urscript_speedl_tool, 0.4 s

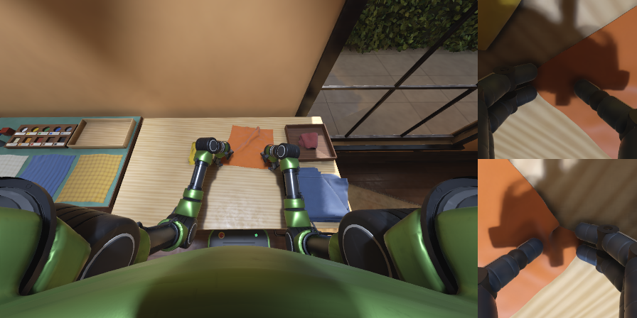R 165 809 399, 0 100 0, 63 0 -78, 30, tips 0 -22 143, 12 25 145, -12 25 145. L -84 809 420, 0 100 0, 79 0 61, 34, tips 0 24 143, 12 -27 145, -12 -27 145. Base. Head 0 62. Camera 1625, 0 88 47, 100 0 0

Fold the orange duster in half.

speedl(in_tool([-0.002, -0.007, 0.001, 0.00, 0.00, 0.00]), a=5) # right
rq_move(178) # right
set_thumb([0.000, -0.029, 0.010]) # right
set_index([0.000, 0.019, 0.006]) # right
set_middle([0.000, 0.021, 0.007]) # right
speedl(in_tool([0.000, 0.007, 0.002, 0.00, 0.00, 0.00]), a=5) # left
rq_move(216) # left
set_thumb([0.000, -0.003, 0.003]) # left
set_index([0.000, 0.008, 0.002]) # left
set_middle([0.000, 0.007, 0.002]) # left
set_base([0.000, 0.000, 0.000])
set_head([0.00, 0.00])
